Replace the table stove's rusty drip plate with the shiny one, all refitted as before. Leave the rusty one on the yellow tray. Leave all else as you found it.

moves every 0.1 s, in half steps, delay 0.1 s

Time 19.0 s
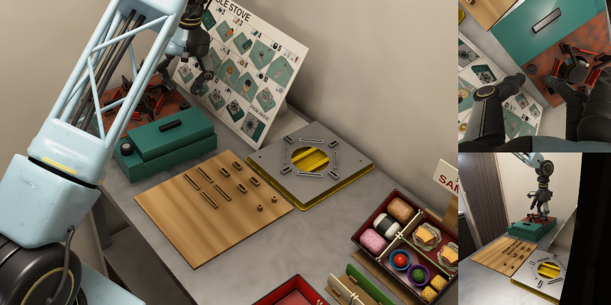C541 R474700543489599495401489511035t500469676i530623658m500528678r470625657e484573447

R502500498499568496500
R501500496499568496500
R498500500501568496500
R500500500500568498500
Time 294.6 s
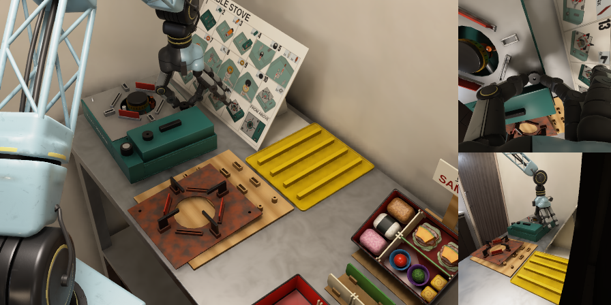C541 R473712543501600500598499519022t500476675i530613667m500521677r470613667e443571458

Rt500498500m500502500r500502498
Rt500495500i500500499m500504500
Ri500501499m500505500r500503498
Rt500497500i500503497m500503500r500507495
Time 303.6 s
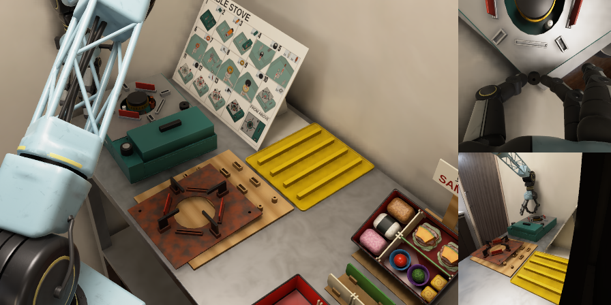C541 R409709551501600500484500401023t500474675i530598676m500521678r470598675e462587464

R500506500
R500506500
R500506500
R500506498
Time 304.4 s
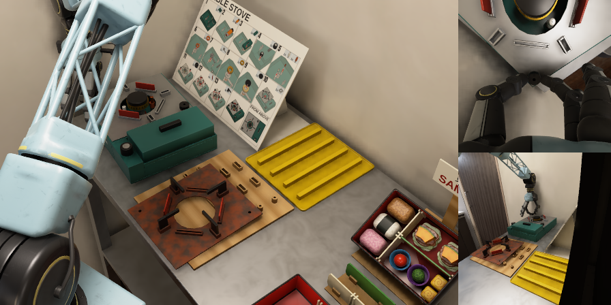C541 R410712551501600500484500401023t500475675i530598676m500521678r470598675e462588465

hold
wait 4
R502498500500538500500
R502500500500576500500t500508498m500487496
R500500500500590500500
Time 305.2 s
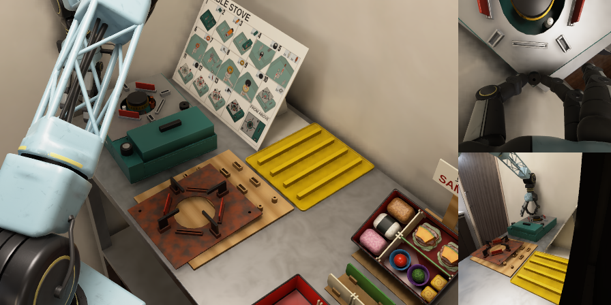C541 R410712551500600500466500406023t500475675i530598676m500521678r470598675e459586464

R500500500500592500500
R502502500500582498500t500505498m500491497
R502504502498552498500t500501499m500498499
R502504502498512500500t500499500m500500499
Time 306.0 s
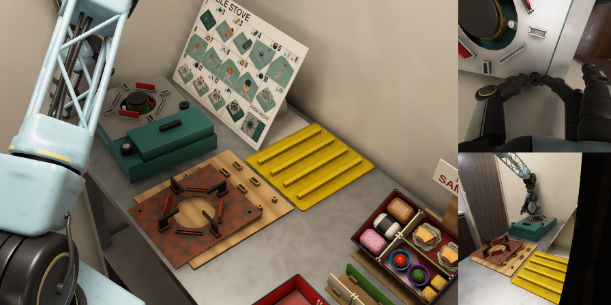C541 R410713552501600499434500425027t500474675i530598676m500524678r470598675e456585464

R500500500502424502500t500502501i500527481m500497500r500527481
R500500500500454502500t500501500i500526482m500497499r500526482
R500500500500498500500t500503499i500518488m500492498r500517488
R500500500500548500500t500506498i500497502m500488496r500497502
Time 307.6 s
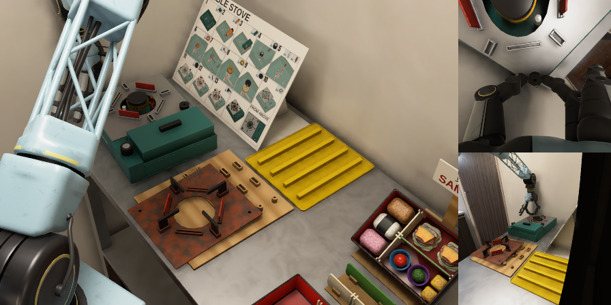C541 R410713552501600499476500403028t500473675i530613667m500524678r470621660e461588465

R500500498500518500500t500505498i500505496m500491497r500498502e500500500
R498500500500564500500t500508497i500498502m500485495r500492506
R498498500500588500500i500493506r500491507
R500498500500592498500i500491507r500492506
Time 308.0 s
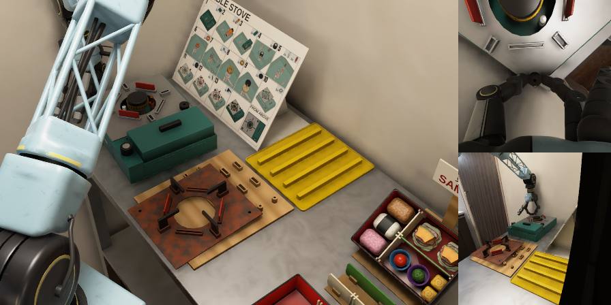C541 R410713552500600499461500408022t500476675i530620661m500522677r470621661e460587465

R500498502500586498500t500505499i500495504m500491498
R500498502500558500500t500502499i500503498m500497499r500501499
Rt500499500i500506495m500501500r500504497
R502498500500470500500
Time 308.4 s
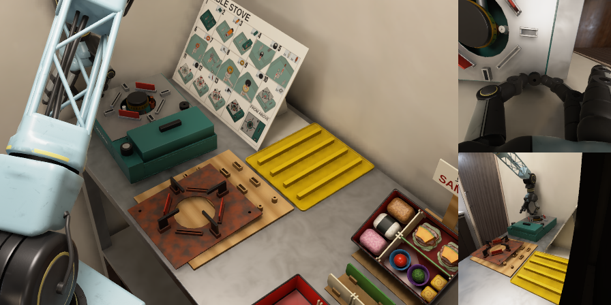C541 R410713552501600499415500447022t500476675i530614666m500522678r470614665e453583464

R500498500500428500500t500499500
R500500500500412500500t500499500m500500499
R502502498500410500500t500499500
R502500500500418502500i500511491m500497499r500507494
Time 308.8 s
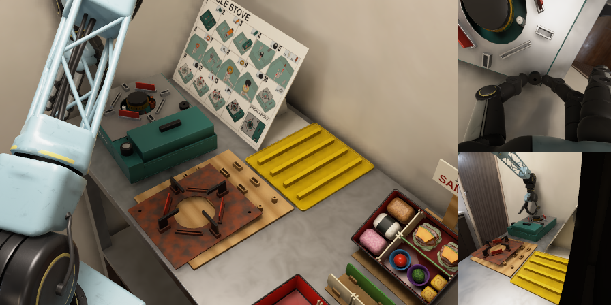C541 R410713552501600499445500417026t500475675i530614666m500524678r470617663e457586464

R500500500500448502500t500504499i500508493m500492498r500503497
R500500500500488500500t500507498i500502498m500488497r500495504
R498500500500538500500t500507498i500494505m500488497
R500500500500576500500i500492506r500492506
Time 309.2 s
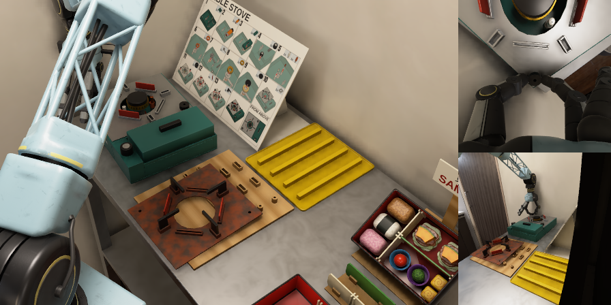C541 R410713552501600499481499402022t500476675i530620661m500522677r470620661e461588465

R500498500500590498500t500506499i500492506m500489497r500492505e472480496
R500500500500592498500t500506498i500492506r500492505
R502500502500576500500t500504499i500498501m500494498r500498502
R502498502500546500500t500501500i500503498m500499500r500504497
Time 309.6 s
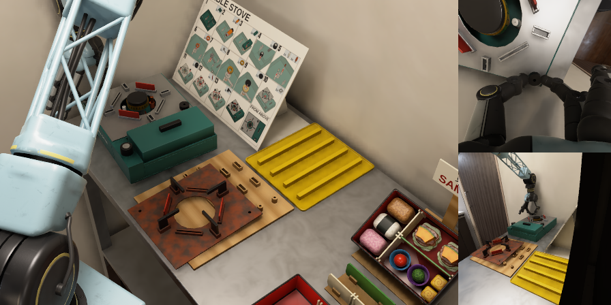C541 R410713552501600499422500437021t500476675i530611669m500521677r470608669e454584464

R500500500500502500500t500499500i500504497m500501500r500505496
R500500500502452500500r500504497
R500500500502420500500t500499500i500504497m500501500
R500500500500410500500t500499500
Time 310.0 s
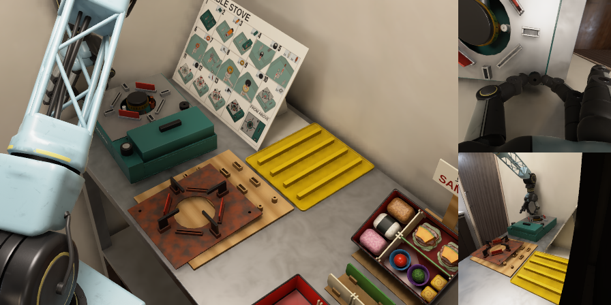C541 R410713552500600500424500435024t500475675i530612668m500523678r470613666e455584464

R500500500500408500500t500498500i500507495m500501500r500506496
R500500500500430500500t500502500i500511490m500495499r500509493
R502500498500462500500t500506498i500507494m500490497r500502498
R500498500500484500500t500508498i500497502m500487496r500496503
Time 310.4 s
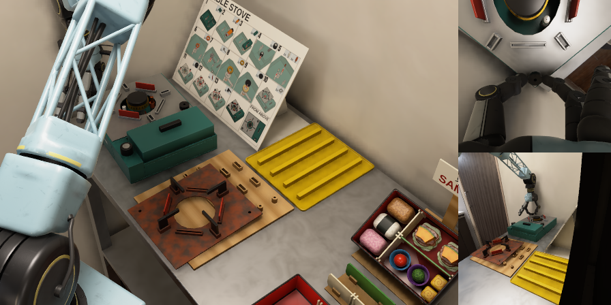C541 R410713552501600500477500403027t500474675i530617663m500524678r470620661e461588465

R500498500t500507498i500492506r500493505
Rt500507498m500488496r500496503
Ri500492505r500497502
Ri500492505
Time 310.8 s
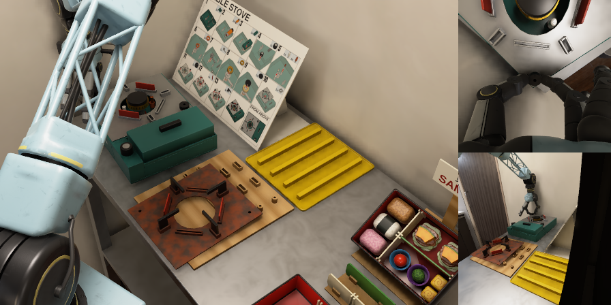C541 R410713552501600500485500401021t500477675i530614666m500522677r470609669e462589465

Ri500492505
Ri500492505r500502499
Ri500492505
Ri500491504
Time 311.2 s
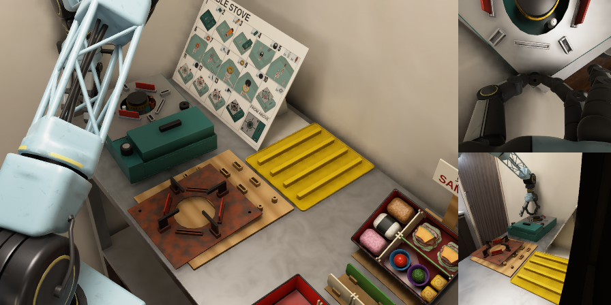C541 R410713552501600500484500401021t500477675i530605671m500522677r470606672e462589465

hold
hold
R500496500500538500500i500498501
R500496500500576500500
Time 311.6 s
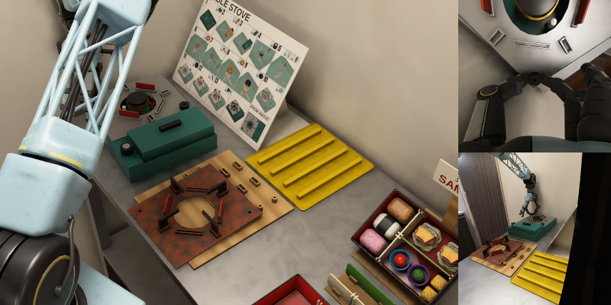C541 R410713552501600500484500401021t500477675i530596675m500522677r470608670e462589465

R500498500500590500500
R500498500500592500500
R500496500500582500500t500504499m500492498e474484497
R500498500500552498500t500501500m500498500
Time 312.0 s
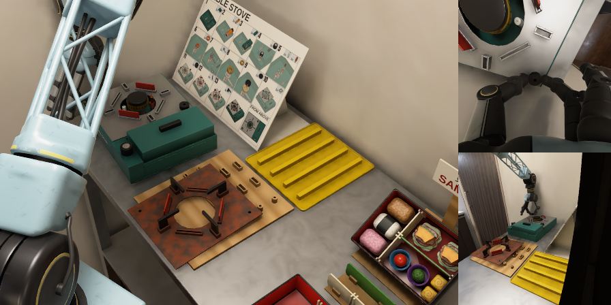C541 R410713552500600500429500429021t500477675i530595676m500521677r470608670e455584464

R502498500500512500500t500499500m500501500
R500498500500462500500
R500500500500424500500t500499499m500501499
R500500498500410500500t500499500
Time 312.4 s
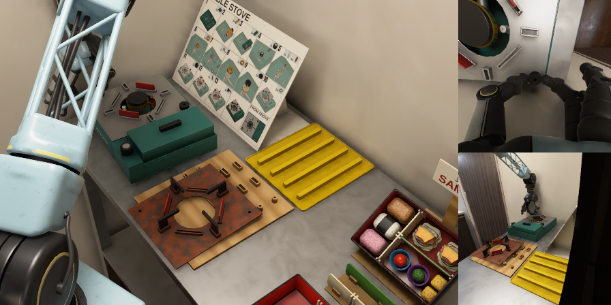C541 R410713552501600500427500431025t500476675i530595676m500524678r470608670e456585464

R502500498500408500500t500499500m500501500
R500500500500424502500t500501500i500529481m500496499r500516487
R500500500500454502500t500505499i500525485m500492498r500513490
R500500498500498500500t500508498i500511494m500487496r500505496
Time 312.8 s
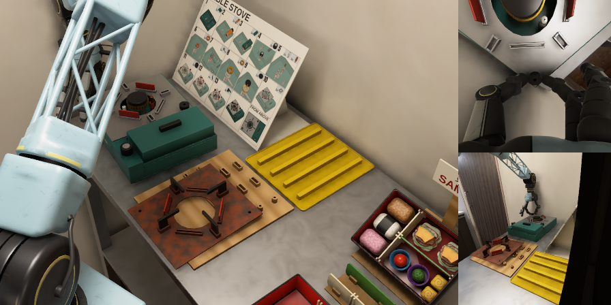C541 R410713552501600500476500403026t500475675i530600673m500524677r470611668e461588465

R500498500500548498500i500493505r500493505
R500498500500580500500t500507498i500492505m500488497
R500500500500590500500i500492505r500492506
R502498500500592500500i500492505m500489497r500493505e472482496
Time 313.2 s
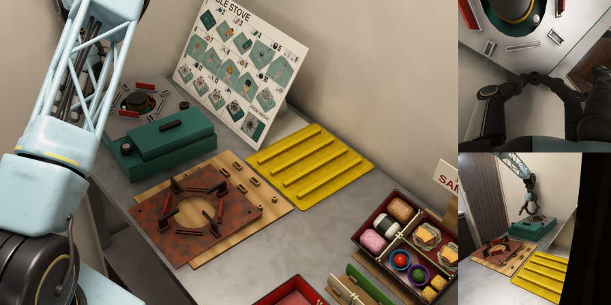C541 R410713552501600500452500412021t500477675i530610668m500521677r470614666e458586464

R500498500500572498500t500503499i500498502m500495498r500498501
R502500500500538498500t500500499i500504498m500500499r500504497
R500500500500490500500t500499500m500501500
R500500500500444500500t500499500
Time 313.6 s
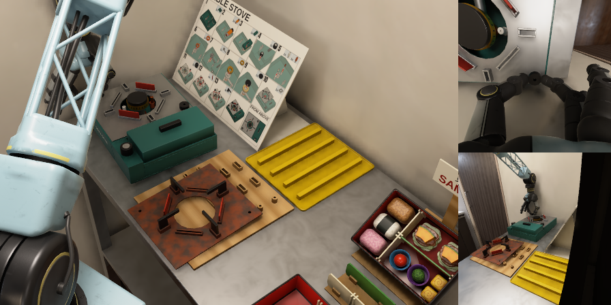C541 R410713552501600500415501448023t500476675i530606671m500522677r470610669e453583464

R502500500500416500500t500499500m500501500
R500500498500408502500t500499500
R500500498500412502500t500499501i500515488r500511491
R500498500500436500500t500503500i500513490m500494499r500509493
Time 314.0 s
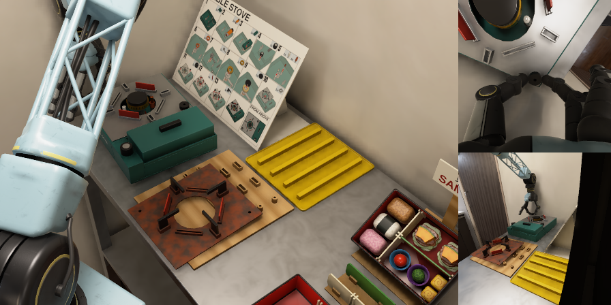C541 R410713552501600499454500411026t500475675i530610669m500524678r470613666e459587464

R500500500500468500500t500506498i500503497m500490497r500500499
R500500500500518500500t500508497i500492506m500488496r500492506
R500500500500566500500i500492506
R500498500500588500500i500492505m500488496r500492505
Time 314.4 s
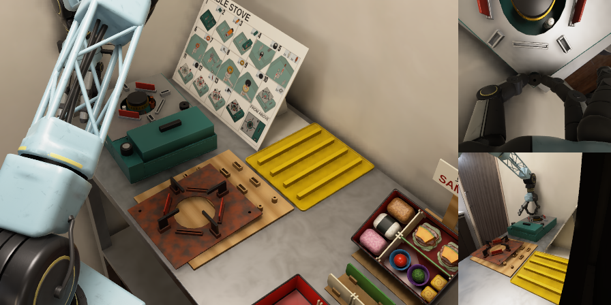C541 R410713552501600499476499403022t500477675i530617663m500521677r470617663e461588465

R500498500500592498500i500492505r500492505e472480496
R500498500500586498500t500505499i500495503m500491498r500495503
R500498500500558500500t500502499i500502499m500497499r500502499
Rt500499500i500505497m500501500r500506497
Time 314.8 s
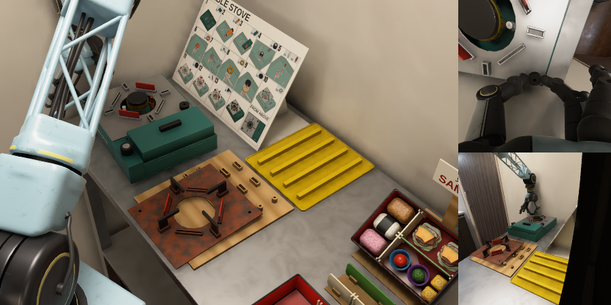C541 R410713552501600499421500439021t500477675i530607669m500521677r470608669e455584464

R500500500500472500500i500505497r500505497
R500500500500428500500t500499500m500501500
R500500500500410500500
R502500500500410500500
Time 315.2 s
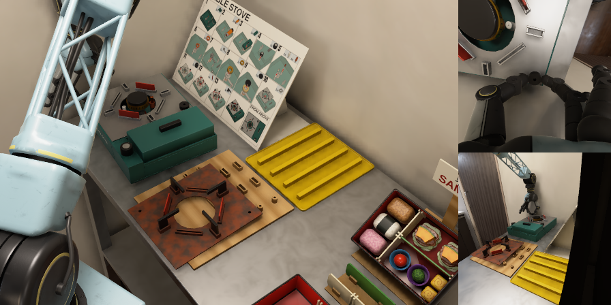C541 R410713552501600499431500427025t500475675i530612666m500523677r470613666e456585464

R500498500500420502500i500512491m500498500r500511491
R500500498500448502500t500503499i500508494m500493498r500507494
R500500500502488500500t500507498i500497502m500488496r500497502
R500500500502538500500
